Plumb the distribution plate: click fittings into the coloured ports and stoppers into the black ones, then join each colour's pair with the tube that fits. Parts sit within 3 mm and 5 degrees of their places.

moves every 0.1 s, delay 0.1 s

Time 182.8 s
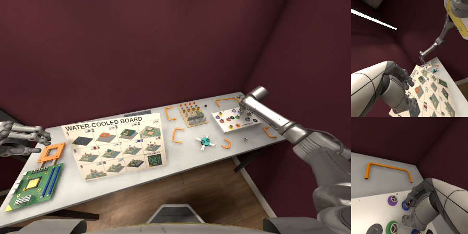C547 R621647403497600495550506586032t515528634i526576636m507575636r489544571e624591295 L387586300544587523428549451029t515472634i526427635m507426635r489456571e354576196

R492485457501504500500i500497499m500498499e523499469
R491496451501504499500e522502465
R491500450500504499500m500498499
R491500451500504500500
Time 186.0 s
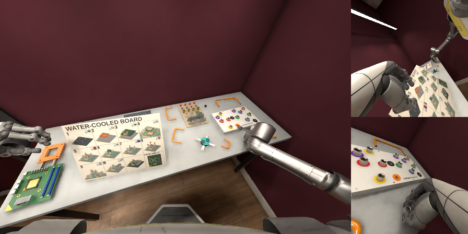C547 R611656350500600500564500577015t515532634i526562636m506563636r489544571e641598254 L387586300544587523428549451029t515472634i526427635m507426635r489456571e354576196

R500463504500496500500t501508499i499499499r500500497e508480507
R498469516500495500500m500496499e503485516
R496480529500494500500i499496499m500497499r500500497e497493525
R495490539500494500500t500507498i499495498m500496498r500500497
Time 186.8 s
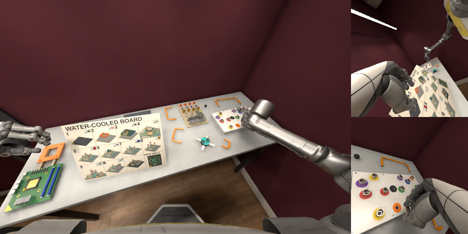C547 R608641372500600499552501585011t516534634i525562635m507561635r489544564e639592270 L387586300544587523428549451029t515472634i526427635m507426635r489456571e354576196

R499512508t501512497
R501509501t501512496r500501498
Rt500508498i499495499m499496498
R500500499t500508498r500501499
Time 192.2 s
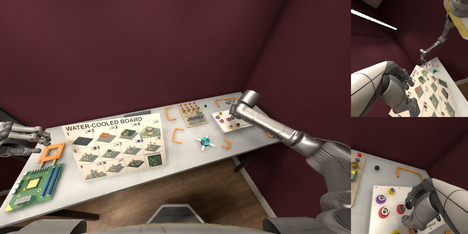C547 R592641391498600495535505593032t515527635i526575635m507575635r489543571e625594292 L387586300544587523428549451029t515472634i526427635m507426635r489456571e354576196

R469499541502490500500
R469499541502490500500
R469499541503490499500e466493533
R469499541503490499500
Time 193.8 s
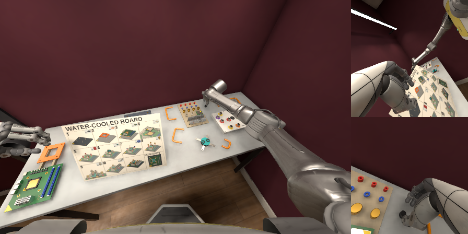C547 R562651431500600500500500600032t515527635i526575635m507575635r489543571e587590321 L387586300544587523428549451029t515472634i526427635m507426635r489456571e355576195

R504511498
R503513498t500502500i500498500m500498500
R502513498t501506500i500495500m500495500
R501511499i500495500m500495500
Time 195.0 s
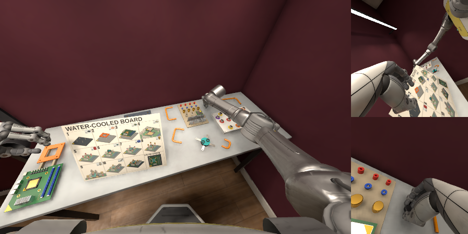C547 R563659431500600500500500600013t516536634i526566635m507566636r489543571e584593320 L387586300544587523428549451029t515472634i526427635m507426635r489456571e355576195

R501493499t501513496r500500497
R502484499t501512496i499493498m499494498r500500497
R505471497500502500500t501512496r500500497
R508461494500505500500t501512496r500500497e521487499
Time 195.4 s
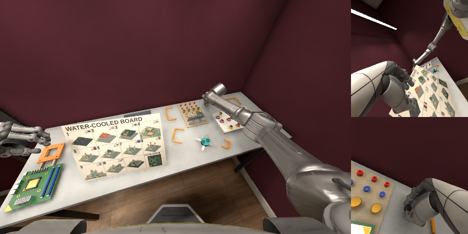C547 R564652431500600500501500600012t516537634i526566635m506566635r489543566e588591320 L387586300544587523428549451029t515472634i526427635m507426635r489456571e355576195

R519463489500508500500t501512496r500501497e528488495
R532475482500509500500t501512497i498493498r500501497
R542489477499510501500t501512497r500501497
R545496476499511501500t501512497r500501498
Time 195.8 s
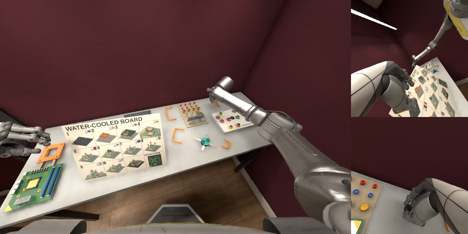C547 R573641425501600501512499599012t516537634i526565635m506565635r489544562e598589317 L387586300544587523428549451029t515472634i526427635m507426635r489456571e355576195

R546499475500511500500t501512496r500501499
R546500475500511500500t500512496r500502499
R546500475499510500500t500512496
R546499475499510500500t500512496e527497479
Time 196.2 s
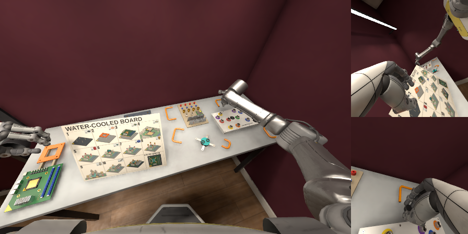C547 R595641414500600500530500595012t516537634i526566635m506565635r489547560e615591304 L387586300544587523428549451029t515472634i526427635m507426635r489456571e355576196

R546499475500511500500t500512496e526497478
R546500475500511500500t500512496e524497478
R546500475499510500500t500512496
R546499475499510500500t500512496
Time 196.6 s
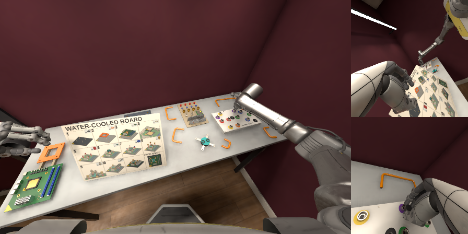C547 R612641404500600500543500590012t516537634i526566635m506565635r489547560e624590296 L387586300544587523428549451029t515472634i526427635m507426635r489456571e354576196

R545500475500511500500t500512496
R545499475500511500500t500512496
R543500477500510500500t499512497
R539502479500509500500t499512497
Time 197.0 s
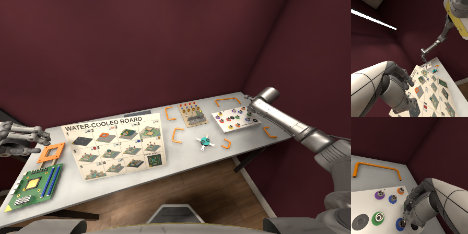C547 R631641394500600500557500582012t516537634i526566635m506565635r489547560e633588285 L387586300544587523428549451029t515472634i526427635m507426635r489456571e354576196

R530506483500507499500t499512496
R519510489499504499500t499513496e504499493
R509510494499502500500t499512496
R503505498500501500500t499512496
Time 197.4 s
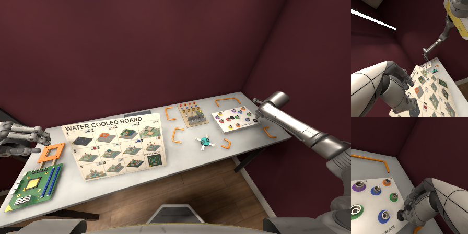C547 R643645388500600500564500577012t516537634i526566635m506565635r489547560e636588279 L387586300544587523428549451029t515472634i526427635m507426635r489456571e354576196

Rt499512496
R500499499t499512496
Rt499512496
R500502498502500499500t499512496
R499507496504500499500t499512496
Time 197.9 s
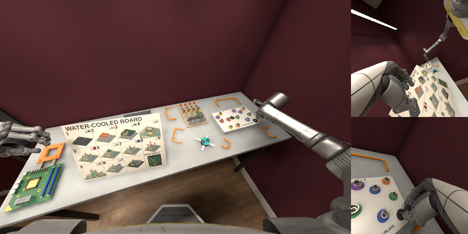C547 R643645388500600500564500577012t516537634i526565635m506565635r489547560e637588278 L387586300544587523428549451029t515472634i526427635m507426635r489456571e354576196

R499511496504500500500t498512496
R499511497503500500500t498512496
R500509498t498512496
R500507499t498512496
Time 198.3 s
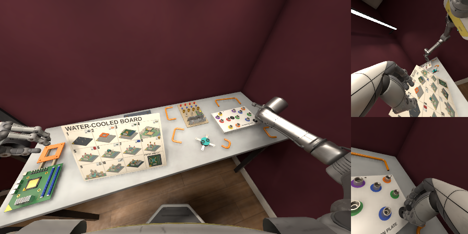C547 R642650387501600505564495576012t516537634i526565635m506565635r489547560e636592276 L387586300544587523428549451029t515472634i526427635m507426635r489456571e354576196

R500505499t498512496
R500503499t498512496
R500502499t498512496
R500501499t498512496
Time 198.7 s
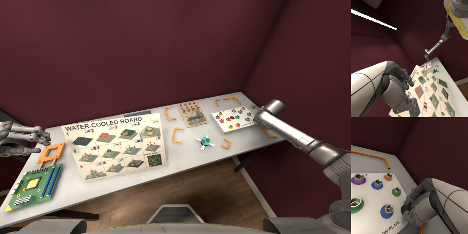C547 R642652387501600505564495576012t516537634i526565635m506565635r489547560e636593276 L387586300544587523428549451029t515472634i526427635m507426635r489456571e354576196

R500501499t498512496
Rt498512496
Rt497512497m501495498
Rt497512497
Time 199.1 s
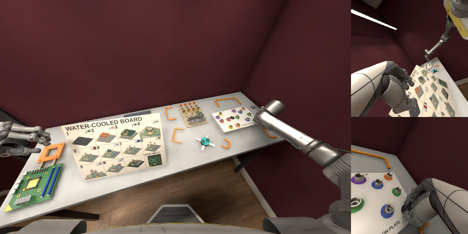C547 R643652387501600505564495576012t516537634i526566635m506565635r489547560e636593276 L387586300544587523428549451029t515472634i526427635m507426635r489456571e354576196

Rt497512497
R500500499500499500500t499506498i499496499m500497499
R500501499500496500500t500500499i499500500m499500500
R501501499500496500500t500499500i500501500
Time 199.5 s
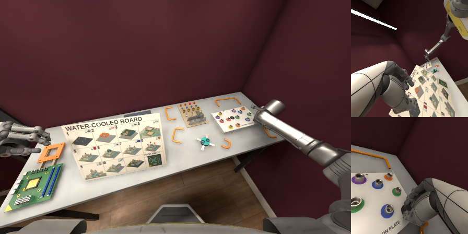C547 R642652387501600505563495577013t516537634i526566636m507566635r489547560e636593276 L387586300544587523428549451029t515472634i526427635m507426635r489456571e354576196

Rt500499500m500501500
R501500499t500499500i500501500
R500500499t500498500m500501500
R500499499t499494500i500505500m500505500r500500501
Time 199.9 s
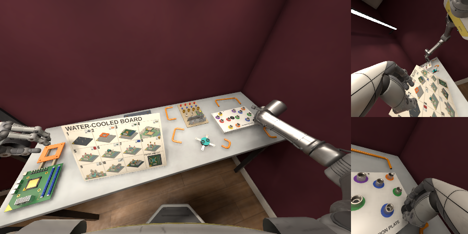C547 R643652387501600505561496579015t516536634i526568636m507567636r489547560e636592276 L387586300544587523428549451029t515472634i526427635m507426635r489456571e354576196

R500498499t498491500i500506499m500508499r500498505
R501494499499501500500t498490500m500505499r500497507
R501488500496503501500t499495500i500502500m500502500r500497507
R498487498494504502500t500500501r500499505
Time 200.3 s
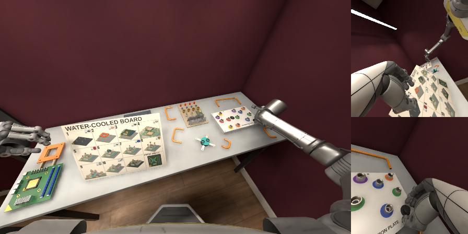C547 R642651387501600503562497578031t515526634i526573635m507574635r489544566e636592276 L387586300544587523428549451029t515472634i526427635m507426635r489456571e354576196

R494491493493502504500t500502500m500499500r500500504
R493495490494500504500i500499500m500499500
R495499491
R497503495
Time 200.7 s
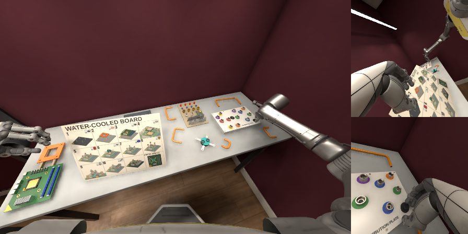C547 R640648383496600495564507577029t515528634i526573635m507573635r489544571e637589277 L387586300544587523428549451029t515472634i526427635m507426635r489456571e354576196

R499507498
R500510499
R500513499
R499516498i500502501
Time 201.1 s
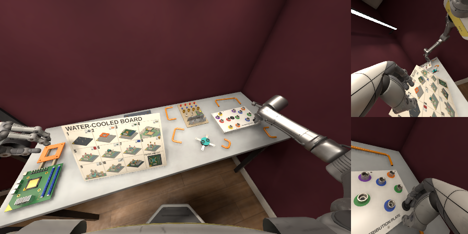C547 R640650384496600496564505577027t515528634i525571634m506571634r489544571e637590278 L387586300544587523428549451029t515472634i526427635m507426635r489456571e355576197

Rm500502501
Ri501503501m501503501
Ri501504502
Rm501503502
R500509497i501505502m500504502 L498503502500500501500
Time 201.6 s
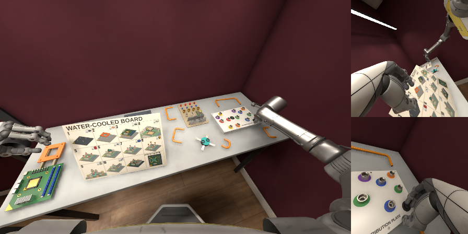C547 R640650385497600497564504577027t515528634i525571634m507572634r489544571e637591278 L387586301544587523428549451029t515472634i526427635m507426635r489456571e355576197

R500502497e502495502 L491510504500499503500
R500491498i501505502e504490502 L482519507501499505500t500501500i500498500m500499500
R500477499e506486502 L473528509501499507500
R500470499i501500500m500499500 L469531515501498509500t500501500
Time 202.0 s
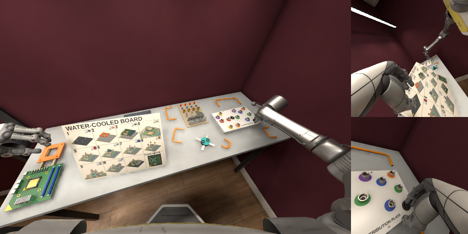C547 R640649383496600495564506577031t515528634i526575636m507575636r489544571e637588277 L382591302540588524427547451029t515472634i526427635m507426635r489456571e354577197

R499474498i500497499m500498499 L470529524502498509500t500501500
R500484499 L473526533502498510500e489496529
R501493500 L476524539501498510500e488493534
L479521543501498510500e489495537
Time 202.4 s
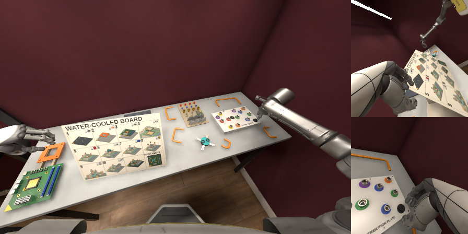C547 R640638383496600495564506577029t515528634i526574636m507573635r489544571e640583278 L369604313529592527423539450032t515473634i526425635m507425635r489456571e351578206

L481519544502498510500e490495538
R500500498 L482518544502497510500
L483516545502497510500
L484515547503498510500
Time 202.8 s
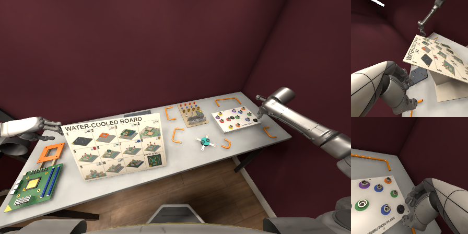C547 R640638383496600495564507577029t515528634i526573636m507573635r489544571e639583277 L360614331516595528419529448032t515473634i526425635m507425635r489456571e347576222

L486513548503498510500
L487513549502497510500
L487512549502497509500
L487512550503498509500
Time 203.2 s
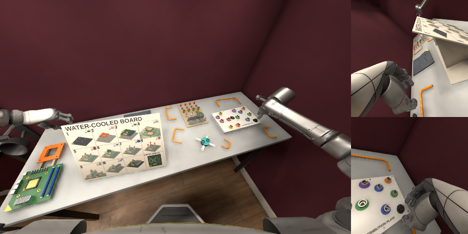C547 R640638383496600495564507577029t515528634i526573636m507573635r489544571e640583277 L353621352502595530417519447032t515473634i526425635m507425635r489456571e347578241

L488512550503498510500
L490519544502498510500
L493531534502498510500
L496540523502498509500e514516523
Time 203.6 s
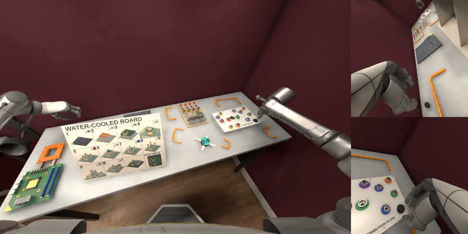C547 R640638383496600495564507577029t515528634i526573636m507573635r489544571e640583276 L347630375488594533417508445032t515473634i526425635m507425635r489456571e354584265

L498543513503498509500e512518512
L500538505502498507500
L501529501501499505500
L501518500
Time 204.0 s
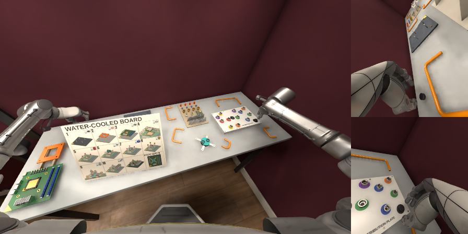C547 R640638382496600495564507577029t515528634i526573636m507573635r489544571e640583276 L345646380478591534418501443032t515473634i526425635m507425635r489456571e357590268

L501507499501499501500
hold
hold
hold
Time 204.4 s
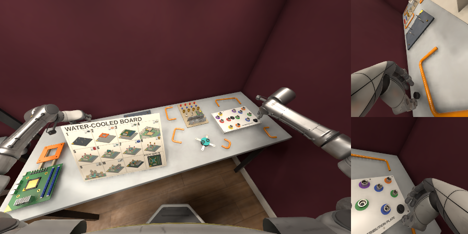C547 R640638383496600495564507577029t515528634i526573636m507573635r489544571e640583276 L345651380476591534418500443032t515473634i526425635m507425635r489456571e358592268

hold
hold
L500499500
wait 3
L501502502
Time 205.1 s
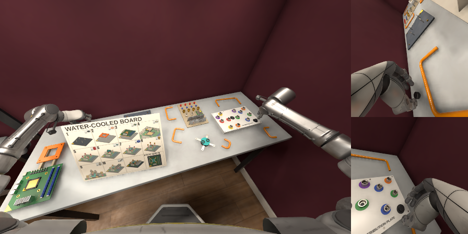C547 R640638383496600495564507577029t515528634i526573636m507573635r489544571e640583276 L345651381476591534418500443032t515473634i526425635m507425635r489456571e358592268

L501506505
L499510505
L497511505t500499500i500502500m500502500
L497511504t501495500i500505500m500505500
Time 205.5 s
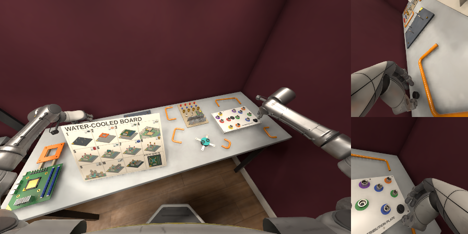C547 R640639383496600495564507577029t515528634i526573636m507573635r489544571e640583276 L345654383476591534418500443032t515473634i526425635m507425635r489456571e360593271

L498509503m500505500
L499506501t501496500i500505500m500505500
L499503500t501497500i500505500m500505500
Lt500497500i500505500m500505500
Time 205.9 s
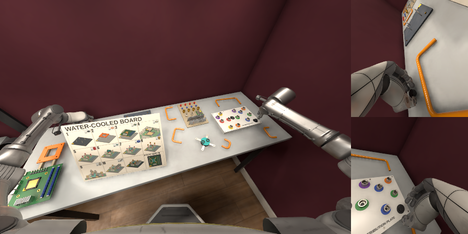C547 R640638382496600495564507577029t515528634i526573636m507573635r489544571e640583276 L344658384476591534418500443021t515468634i526431635m507432635r489456571e362595274

L500500499t501497500i500505500m500505500
Lt501496500i500505500m500506500
Lt500501500i500506500m500500499
R498499500 L500498498t500496499i499502499m500502498
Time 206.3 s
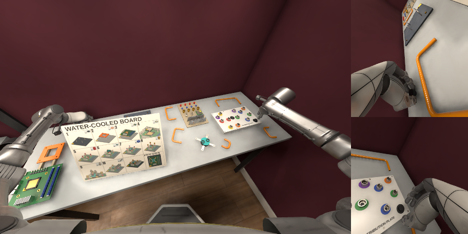C547 R639639383496600495564507577029t515528634i526573636m507573635r489544571e639583276 L344658385476591535418500443015t516467635i526436636m507436636r489456571e362595275

R488499501500498500500 L501489496t501490497i499502498m500504497r500500498
R476499502500496500500 L502477493t501486496i499503498m500505498r500500497
R463499503500493500500 L505462490498498497500t501490498m500504499r500500497
R453499505500490500500 L509452487495496495500t501491498m499505499r500500497
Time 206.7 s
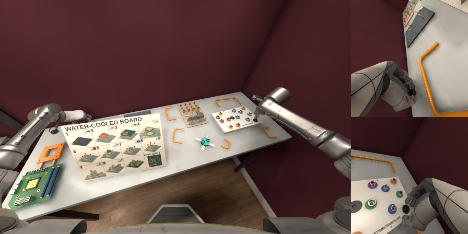C547 R632639383496600494561507579029t515528634i526573636m507573635r489544571e639584277 L345652382476591534418500442013t516465634i526436635m507436635r489456569e360593271

R447499506500489500500 L520454486493495493500t501490497i499506498m499506498r500500497
R446500506499489500500e485508519 L531460486492495492500t501489496m499507497r500500497
R446500506499489500500e484507520 L539466485491495492500t501488496r500499497
R447499506500490500500e483507520 L543468485492494492500t501488497i498506498r500499497
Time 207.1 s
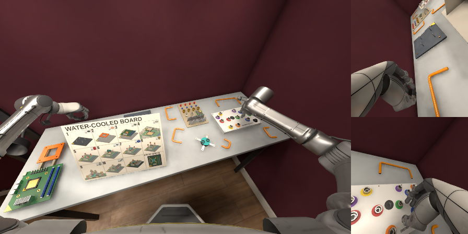C547 R607639387498600493545507589029t515528634i526573636m507573635r489544571e632588285 L357632376484596521424501435013t516465634i526436635m506437635r489456564e353583264

R446499506500489501500 L545470485492494492500t501488497r500499497
R446499506500489501500 L545471484492494491500t501488497
R446500506500489501500 L545470485492494491500t500488496r500499498
R446499506500489500500 L544471485492495492500t500488496
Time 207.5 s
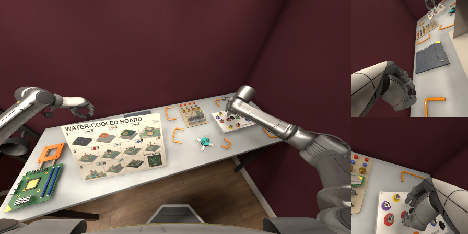C547 R586639390499600493532507594029t515528634i526573636m507573635r489544571e626591292 L374621370492599510430502429013t516465634i525436635m506437635r489455561e351580262

R446499507500489500500 L543472486492495492500t500488496r500499499
R447499506500490500500e473503524 L539474487493495492500t500488497
R447500506500490501500 L530479490494496494500t500489497
R447499506500489501500 L521485493496497496500t500488497
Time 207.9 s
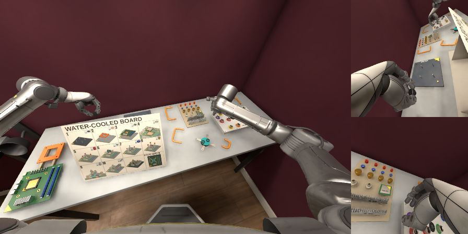C547 R560639394500600492515508599029t515528634i526573636m507573635r489544571e613594303 L393609363502600498436500423013t516465634i525436635m506437635r489454560e350575263

R446499506500489500500 L512492495t500488496
R446499506500489500500 Lt499492498i500504499m501504498
R446499506500489501500e466499521 L501499499500500499500t499492498
R447499506500489501500e465497520 Lt499492498
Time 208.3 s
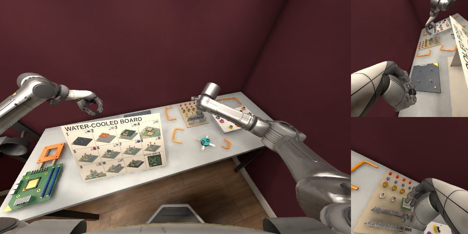C547 R539639397502600491500509600029t515528634i526573636m507573635r489544571e602595310 L396608362504600497437500423013t516466634i526436635m507436635r489454560e350574264

R447499506500489500500e463497519 Lt499492498
R447499505500490500500e461496518 Lt499492498
R447499505500490501500 Lt499492498
R448498506501489501500 Lt499491498
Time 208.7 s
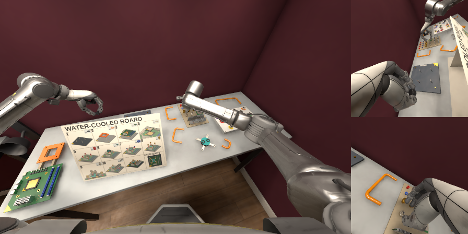C547 R513639400503600491483510598029t515528634i526573636m507573635r489544571e583593320 L396608362505600497437500423013t516466634i526436635m507436635r489454560e350575263

R451499505501490500500 Lt499491498
R455499505501491500500 Lt499491498
R465499503500493501500 Lt499492498
R476499502500495501500 Lt499492497m499505498
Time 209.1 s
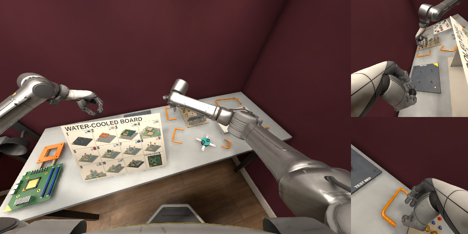C547 R495639403505600492470510595029t515528634i526573636m507573635r489544571e570591324 L396608362505600497437500423013t516466634i526436635m507436635r489454560e351575263

R489498501 Lt499491497
Lt499491498
Lt499492498
Lt499492498
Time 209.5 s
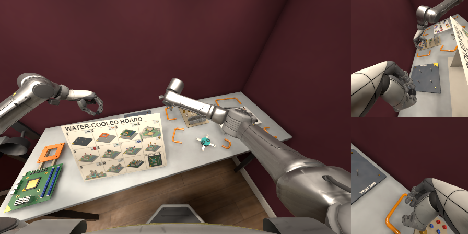C547 R490639403505600492467509594029t515528634i526573636m507573635r489544571e564590325 L396608362505600497437500423013t516466634i526436635m507437635r489454560e351575264

Lt499492498
Lt499491498
Lt499491498
R502499498 Lt499491498
Lt499492497
